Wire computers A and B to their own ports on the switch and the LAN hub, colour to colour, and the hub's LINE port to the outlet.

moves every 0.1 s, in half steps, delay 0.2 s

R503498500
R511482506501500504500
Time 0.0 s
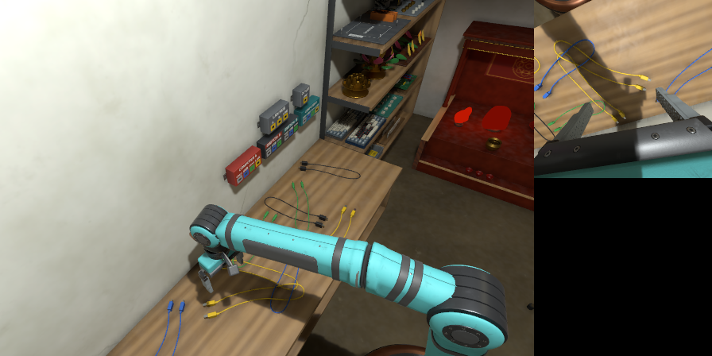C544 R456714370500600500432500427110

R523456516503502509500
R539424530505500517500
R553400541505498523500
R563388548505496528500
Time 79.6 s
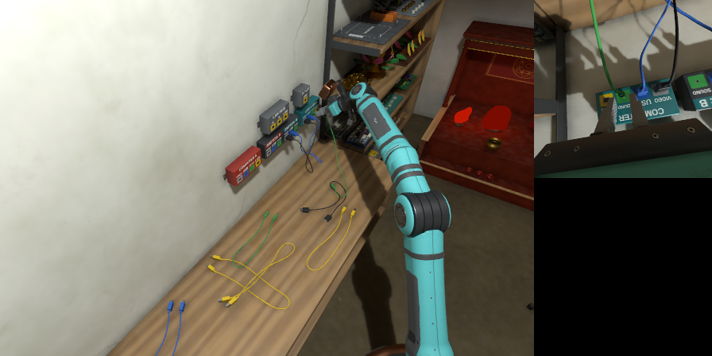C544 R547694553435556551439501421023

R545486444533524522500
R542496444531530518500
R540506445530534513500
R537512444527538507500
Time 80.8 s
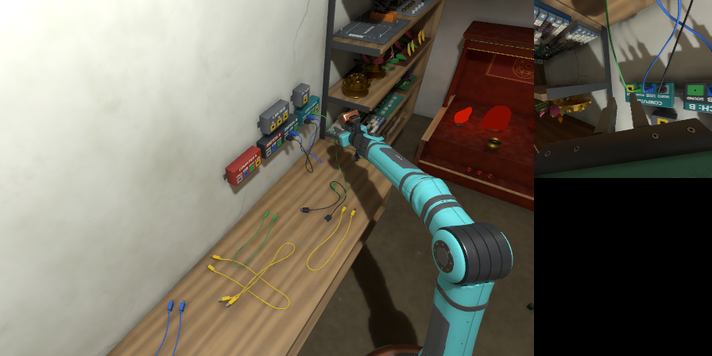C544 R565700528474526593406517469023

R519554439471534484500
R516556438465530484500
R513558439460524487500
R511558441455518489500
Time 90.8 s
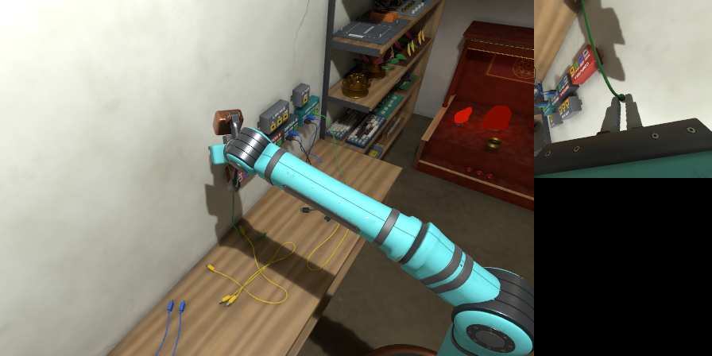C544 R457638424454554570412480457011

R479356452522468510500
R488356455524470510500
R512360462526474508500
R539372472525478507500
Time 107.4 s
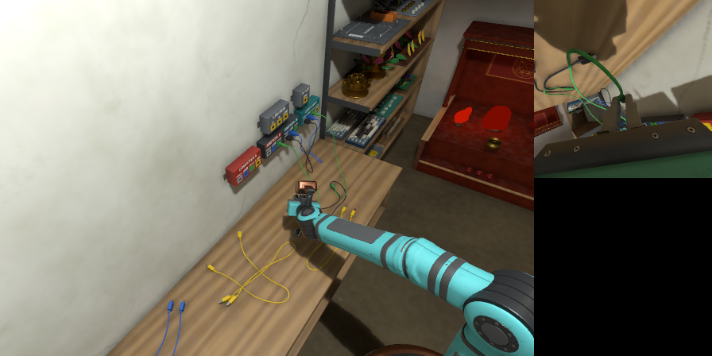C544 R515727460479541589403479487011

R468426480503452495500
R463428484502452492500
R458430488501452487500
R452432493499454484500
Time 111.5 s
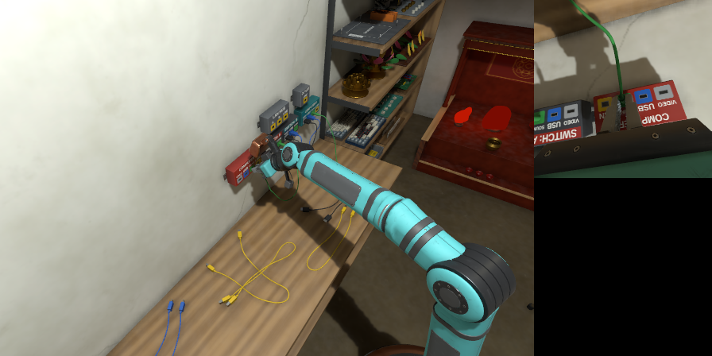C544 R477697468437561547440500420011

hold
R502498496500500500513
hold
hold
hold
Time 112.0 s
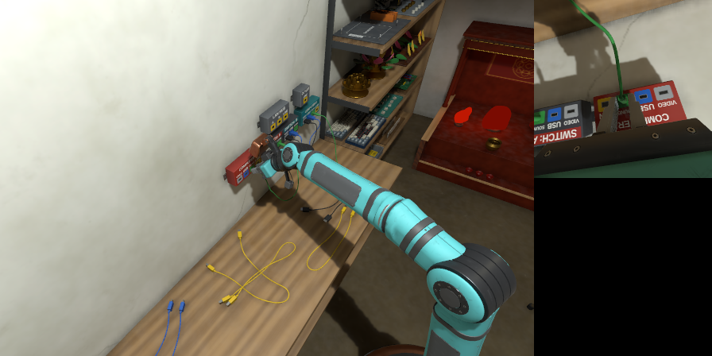C544 R477697468437561547440500420024

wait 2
R508490494
R515484486
R527474465
R530474440
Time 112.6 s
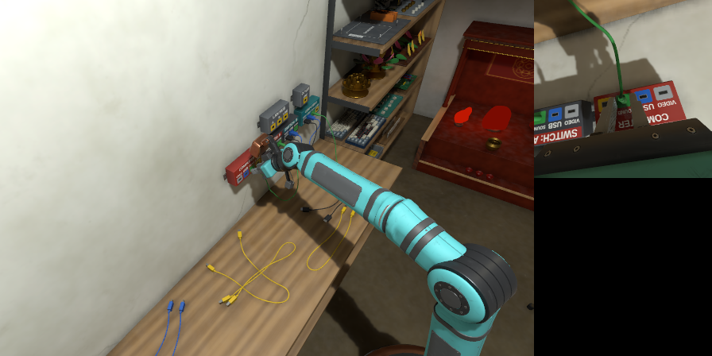C544 R478697468437561547440500420024

R516484408494500499500
R496498384485502496500
R470516373477506492500
R453530370469514488500
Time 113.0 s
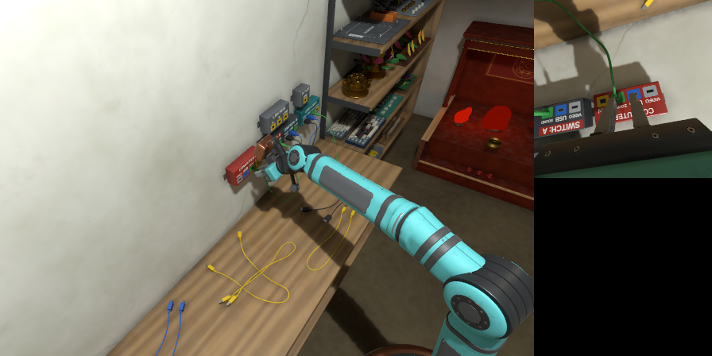C544 R481694455437562546440498420024

R441538377466520485500
R435544380468524482500
R431546385470526481500
R429548388475530479500
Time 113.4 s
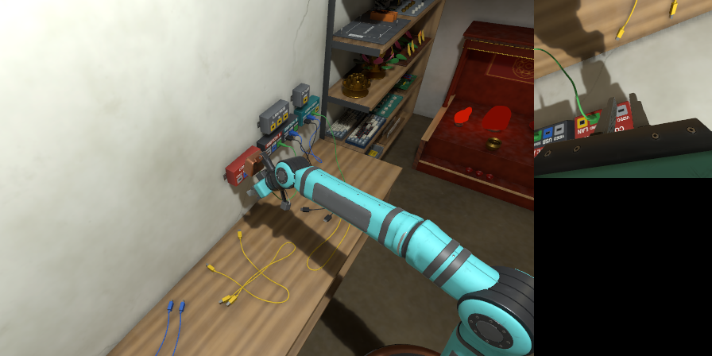C544 R472700435446574540433490427024

R428548391480532480500
R426550394486536479500
R424550397492538481500
R422550400499540482500
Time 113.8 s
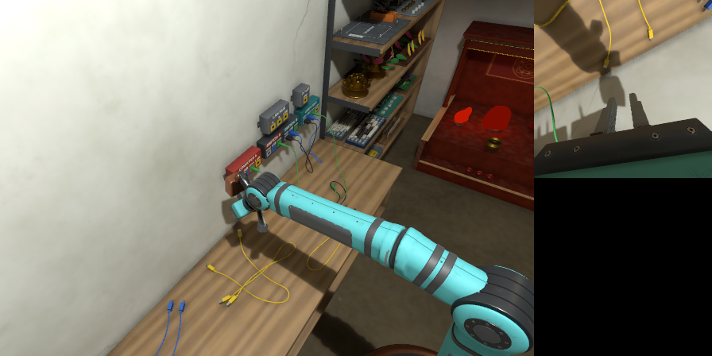C544 R461708418461584538420490441024

R422552404504540486500
R423550405511540488503
R421552407517540493500
R422552409521540496500
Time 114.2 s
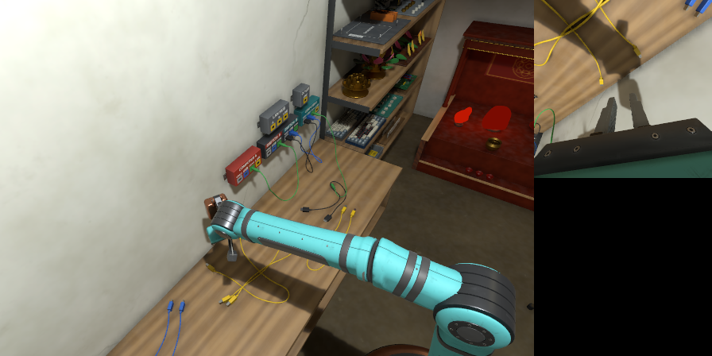C544 R448717402479586546408498460027

R420554411526540499500
R421552415529538502500
R422552417533534508500
R423552420535532511500
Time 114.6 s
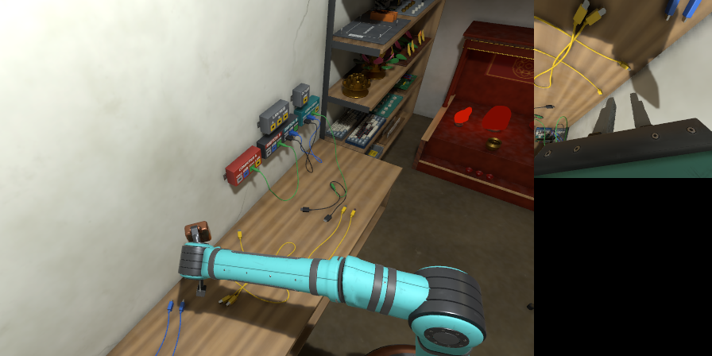C544 R436724390491581558402504479027

R426554423538528515500
R428558427537524515500
R433562433527514511500
R441566439516504502500
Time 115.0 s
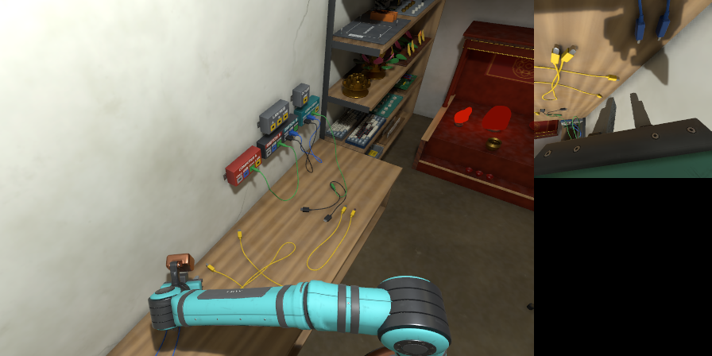C544 R422735375498565576400499498027

R458562454506498496500
R474552470
R488532484500498496500
R496516494
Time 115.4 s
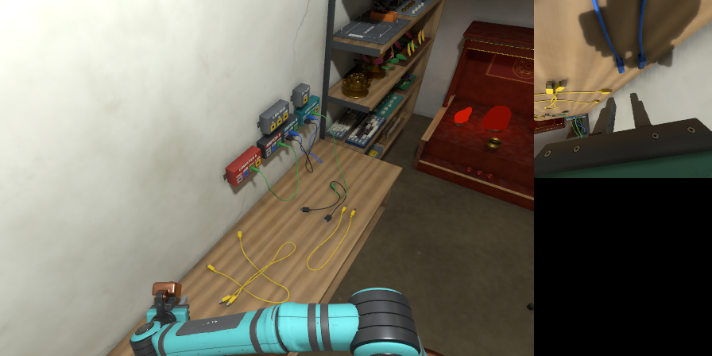C544 R414745367500560580400499500027

hold
hold
hold
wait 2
R504496500
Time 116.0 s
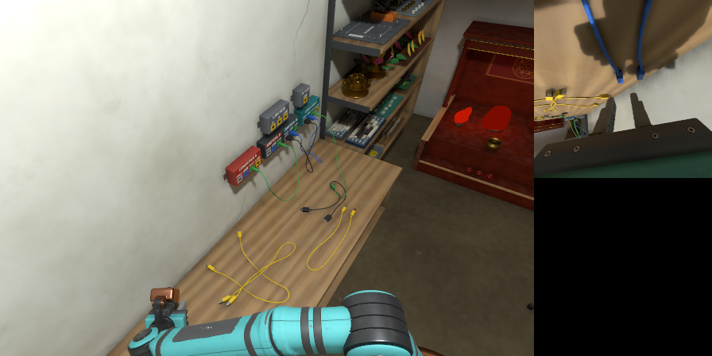C544 R413747366500560580400500500027

hold
R504496502
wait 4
R502520506500508500500
R500542514500516500500
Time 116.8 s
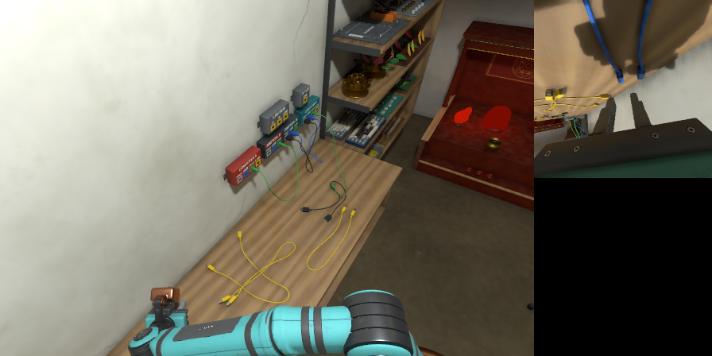C544 R413747367500560580400500500027

R498558514500516500500
R500556510
R502542502
R504528500
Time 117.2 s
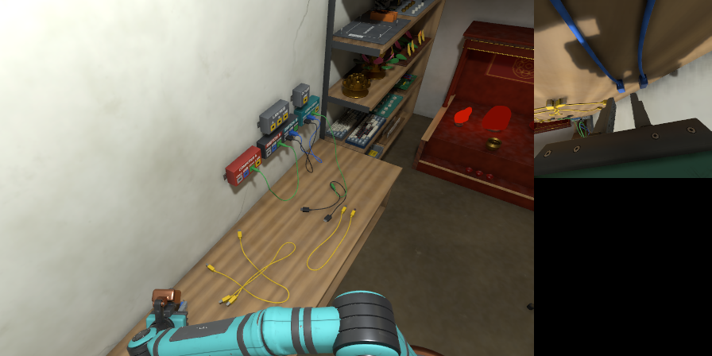C544 R413754368505560580400500506027

R502516500
hold
hold
R502498500500500500474
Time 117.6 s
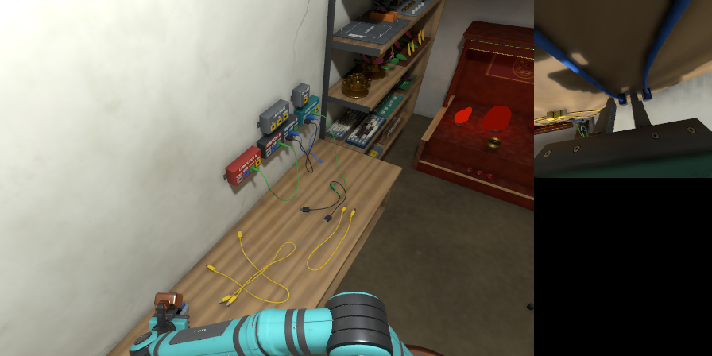C544 R413759368506560580400500507027

hold
hold
hold
hold
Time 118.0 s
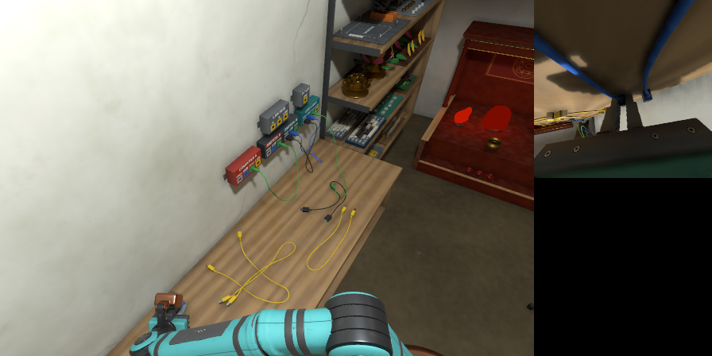C544 R413759368506560580400500507011

hold
R509474507504494500500
R515450515508486497500
R530426530513474491500
R542420542517468483500
R553420555522464478500
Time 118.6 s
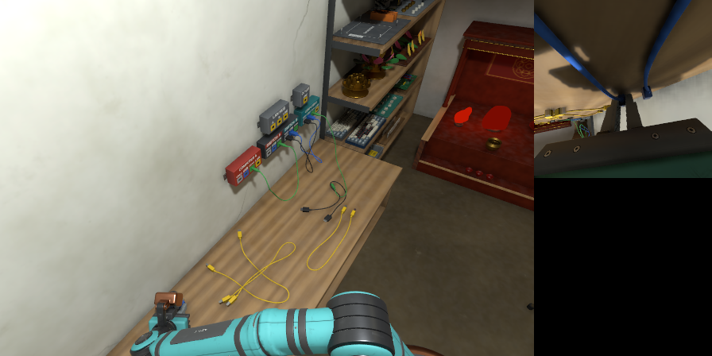C544 R413757369504558581400501505011

R562422564523464475500
R570426570524466472500
R575428572524468471500
R580430577526470470500
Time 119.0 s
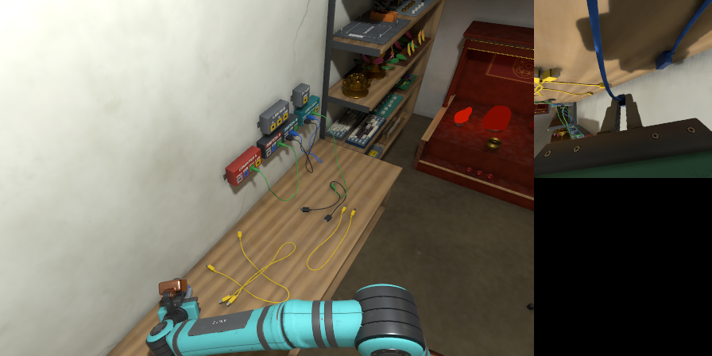C544 R422743379493549587402514485011

R583432580525472469500
R586434584527474466500
R588436584527476464500
R588438585528478465500
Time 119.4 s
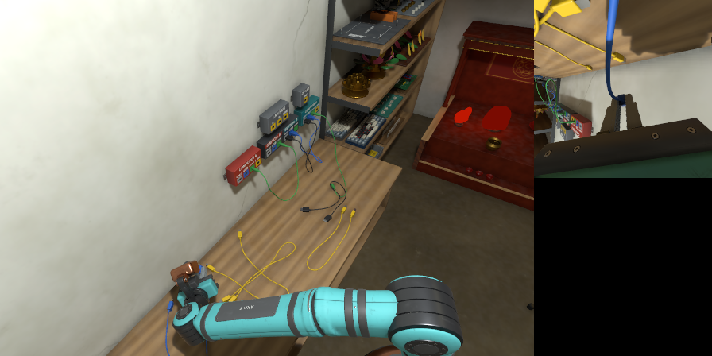C544 R433733389486539591409531473011

R588438586528480463500
R588440589527482463500
R587442589526484461500
R584444589527486461500
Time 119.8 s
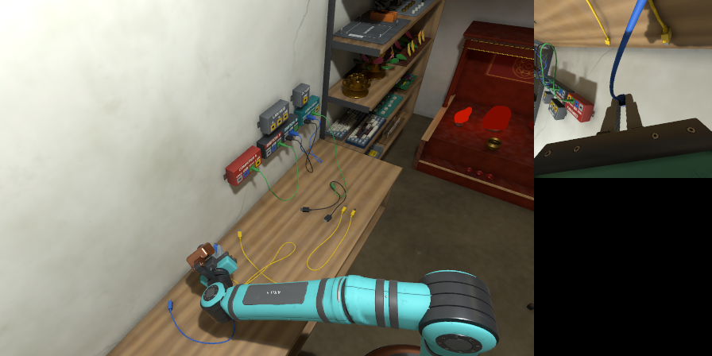C544 R448723405481527594423555468011

R582446588528488460500
R579448588527490460500
R577448588525492459500
R573450586525492459500
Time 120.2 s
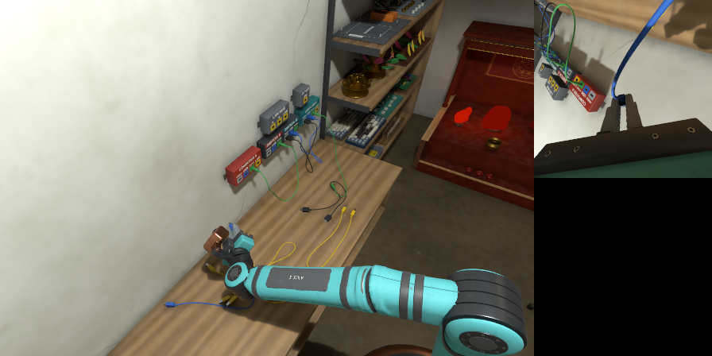C544 R461714419478517596440575472011

R569452585526494457500
R561454583525494456500
R555456582524494456500
R545460581522494455500
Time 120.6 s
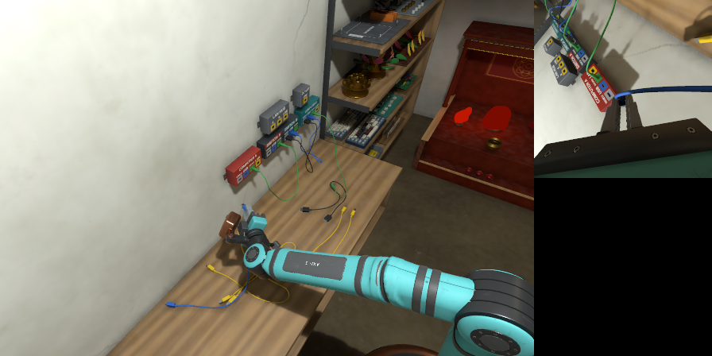C544 R472706434477509597461590482011

R535464579522494455500
R521470575521494459500
R507474567519494463500
R491480558513496475500
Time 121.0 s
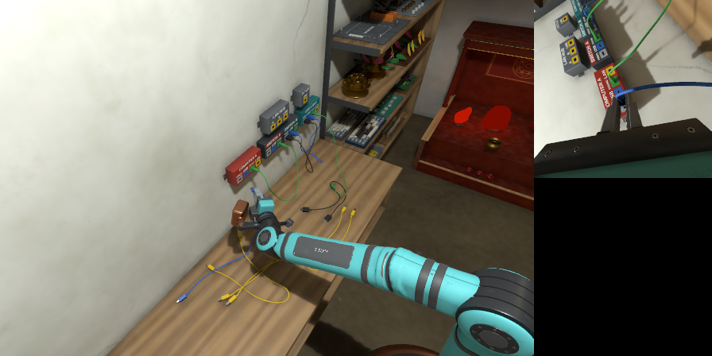C544 R479700447475503597485599493011

R481486544508498486500
R482492528
R491494513502500498500
hold
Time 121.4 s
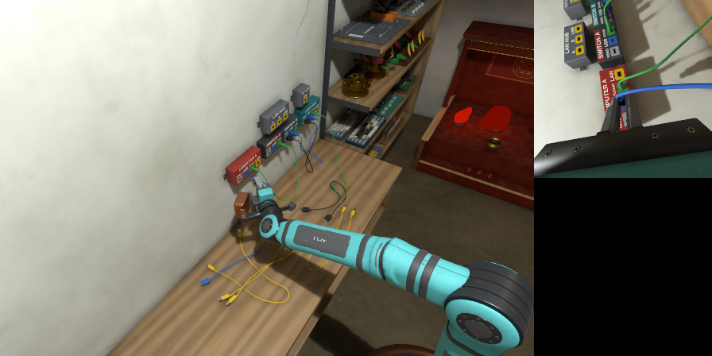C544 R478698456473500596499600500011

hold
hold
hold
hold
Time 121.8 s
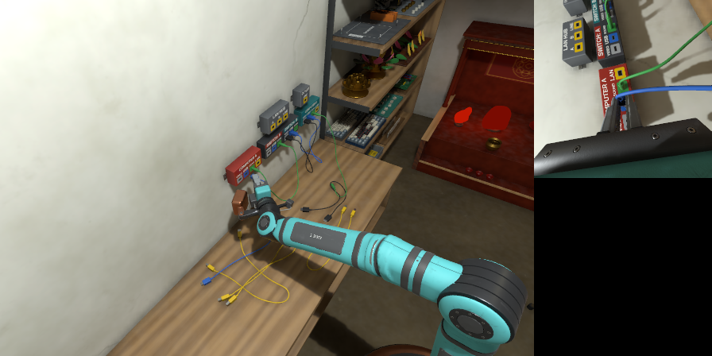C544 R477698457473499596500600501011

R499498497
hold
hold
hold
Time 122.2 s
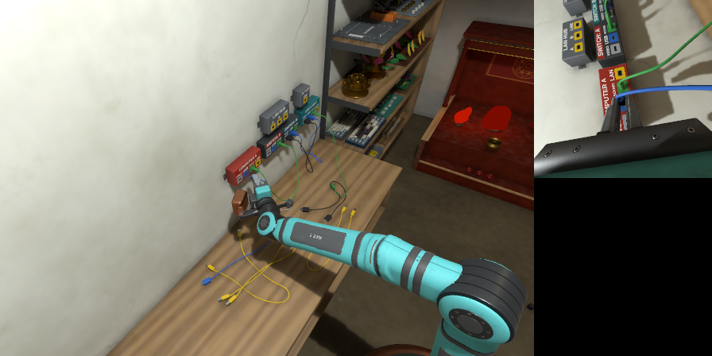C544 R477698457473499596500600501011

hold
R496496502498502499500
R491496507
R487496511
R486498509
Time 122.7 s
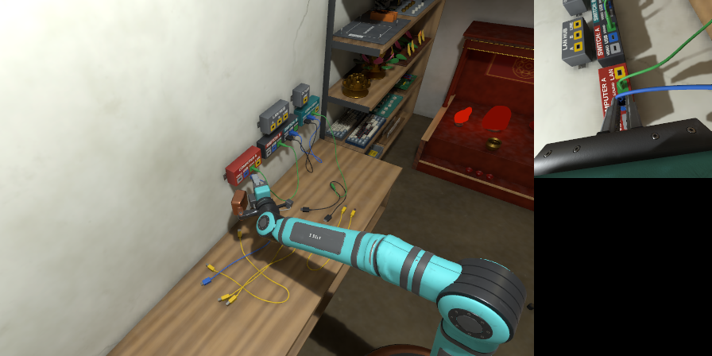C544 R476698458473500596500600500011

R487498508
R490498507
R489498507
R486498500500498500500
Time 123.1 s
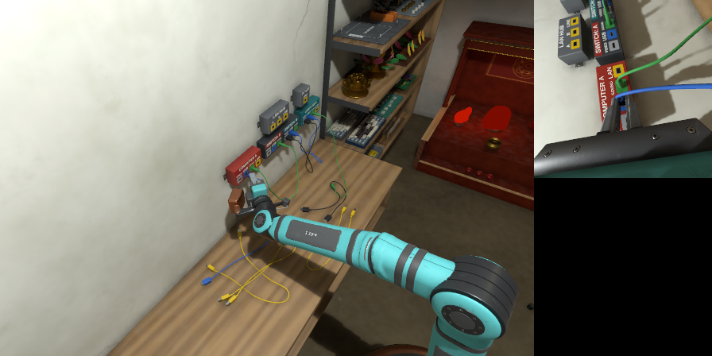C544 R474698459474500596500600500011

R487500510
R486500515
R485502515499498497500
R483502516
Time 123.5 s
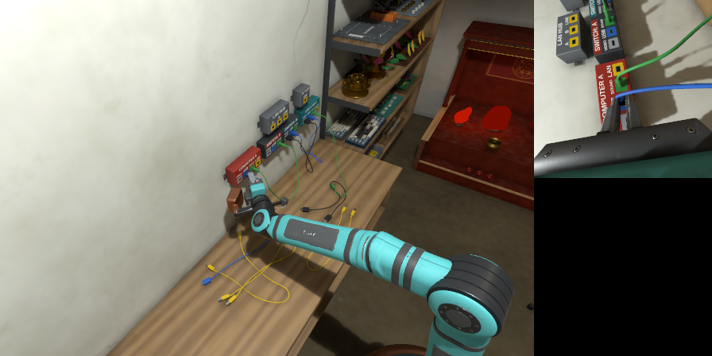C544 R473698460473500596500600500011

hold
hold
R498500504500500500500
R504498498
R505498497500500502500
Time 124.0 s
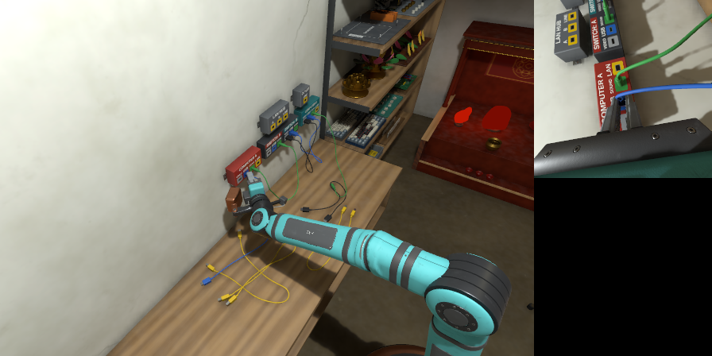C544 R472697461473500596501600500011

hold
hold
hold
R504498497500502500513
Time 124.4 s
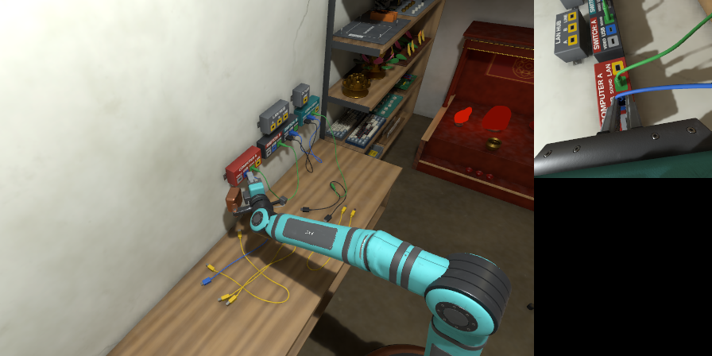C544 R472698461473500596500600500011

hold
hold
hold
R501496496
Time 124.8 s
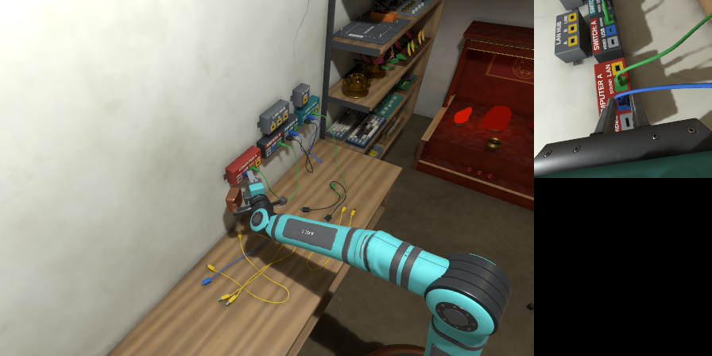C544 R472698461474500597500600500024

R504496487
R507498476
R517498452495498503500
R522498427490498510500
R525498397483498518500
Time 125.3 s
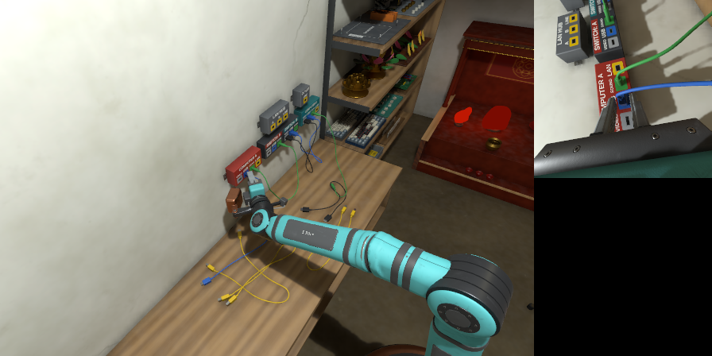C544 R472698459474500597500600500024

R526502375476500527500
R516504364470500532500
R508504360467500535500
R500506360465498536500
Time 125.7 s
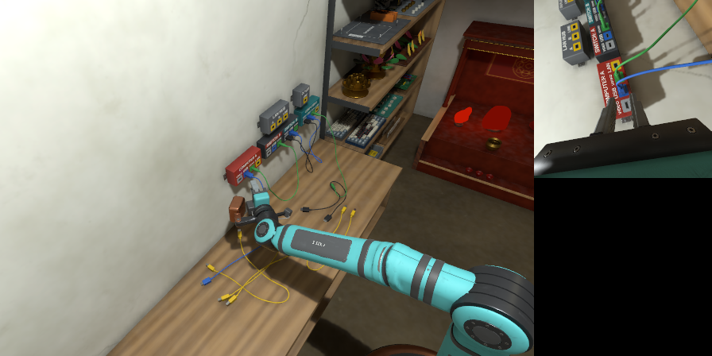C544 R476698445473505596492599492024

R495506360465498536500
R490506363463496534500
R487506365460496534500
R484506366460494534500
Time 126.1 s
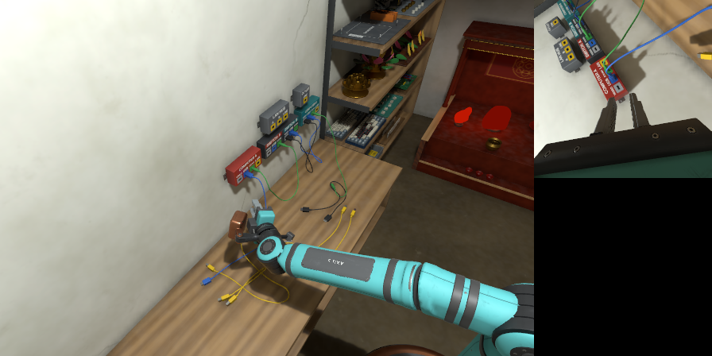C544 R476699420470518594471592472024

R482506367459494533500
R480504368460494531500
R479504371458494529500
R478504373457494527500
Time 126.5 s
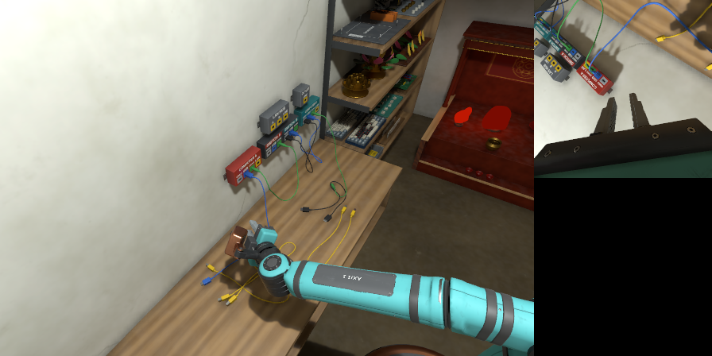C544 R474700398463532587456577453024

R477504376456494526500
R474504376454494524500
R475506377454496523500
R475504378454496522500
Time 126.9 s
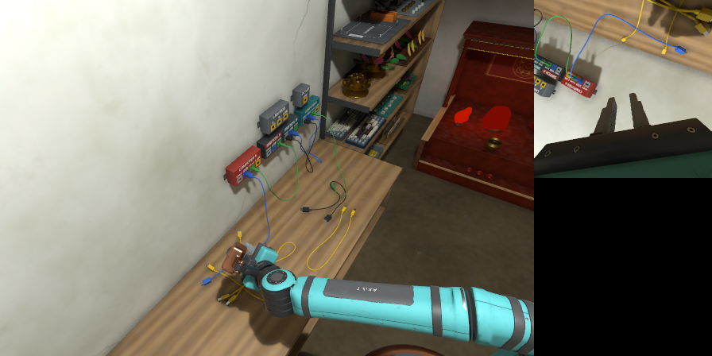C544 R470701381456543579448559438024

R475504382452496520500
R476504387454498518500
R477504394452498516500
R480502406454500515500
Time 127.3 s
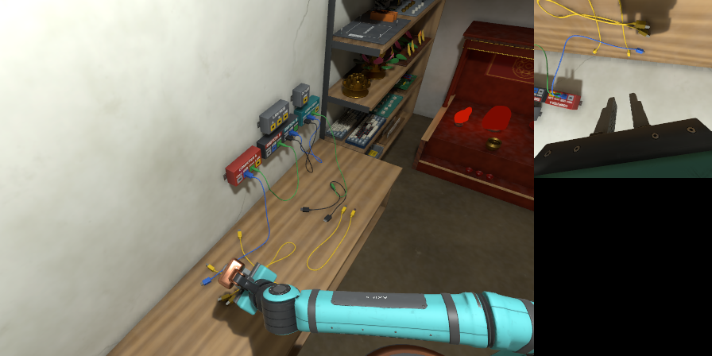C544 R466703361448555565443535425024

R483500420458502514500
R488500439467502509500
R494500458478502507500
R497498475487500502500
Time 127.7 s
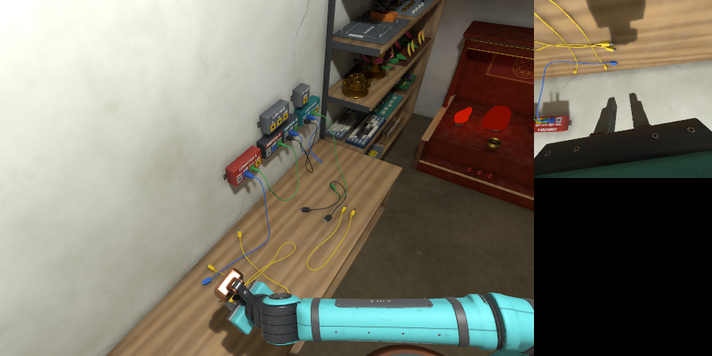C544 R463703344442566548441508420024

hold
hold
hold
hold
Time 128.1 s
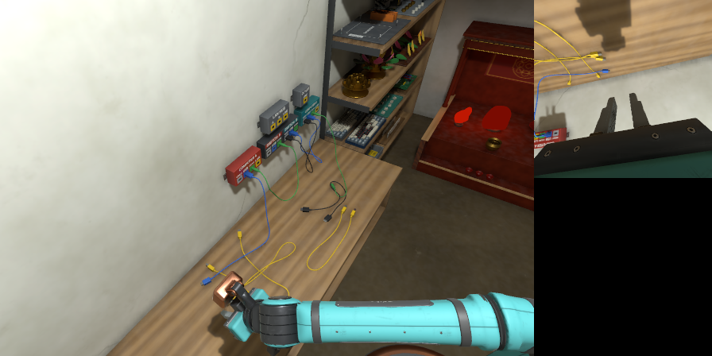C544 R462704340442568544441501420024

hold
hold
R503498500
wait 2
R504498505499492496508
R504496509498484487500
R502496520498476480500
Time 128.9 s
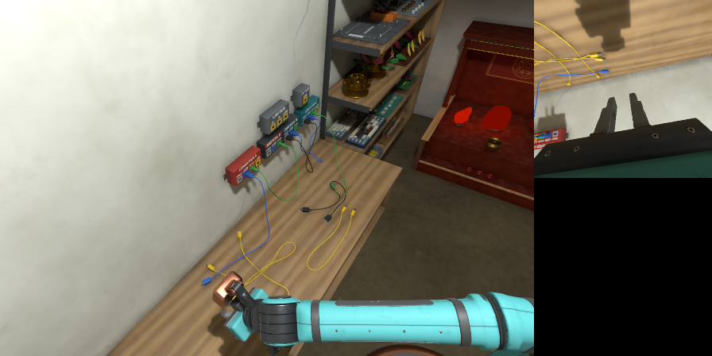C544 R462704340442569543441500419025

R500498529497470475500
R496504538496464474500
R492508546493460476500
R486514552492458479500
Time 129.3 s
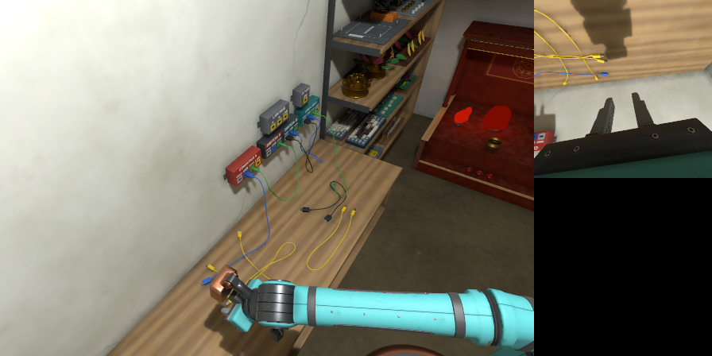C544 R462704343444575535452505412032

R482518558490456482500
R477526564491454486500
R472532567489454491500
R467540569489454496500
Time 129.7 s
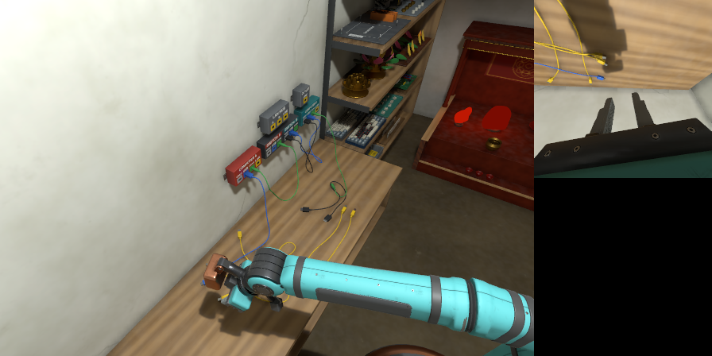C544 R459707353448584516478505403032

R463544571488454502500
R459550574489454507500
R456554575488454510500
R453558577489456516500
